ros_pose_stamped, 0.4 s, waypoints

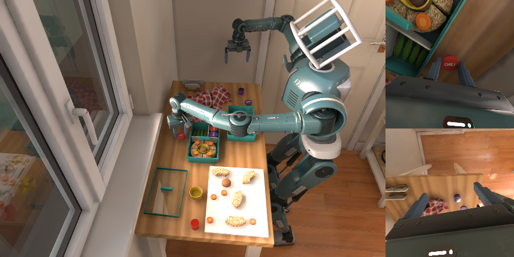R 359 -402 153, 0 -1 -100, -98 -19 1, 110. L 624 101 42, 0 1 -100, 93 38 0, 40. Base. Camera 438 1136 1099, 9 -71 -70, -100 -10 -3
right_pose: {position: {x: 0.3586, y: -0.4020, z: 0.1531}, orientation: {x: 0.772, y: -0.636, z: 0.002, w: 0.006}}
right_gripper: {position: 0.1100}
left_pose: {position: {x: 0.6236, y: 0.1009, z: 0.0416}, orientation: {x: -0.559, y: -0.829, z: -0.003, w: 0.001}}
left_gripper: {position: 0.0398}
base: {forward: 0.0000, left: 0.0000, turn_left: 0.000}

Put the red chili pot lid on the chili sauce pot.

right_pose: {position: {x: 0.3586, y: -0.4007, z: 0.1533}, orientation: {x: 0.772, y: -0.636, z: 0.002, w: 0.006}}
left_pose: {position: {x: 0.6070, y: 0.1697, z: 0.0816}, orientation: {x: -0.561, y: -0.827, z: 0.004, w: 0.000}}
left_gripper: {position: 0.0350}
base: {forward: -0.0006, left: -0.0002, turn_left: 0.000}
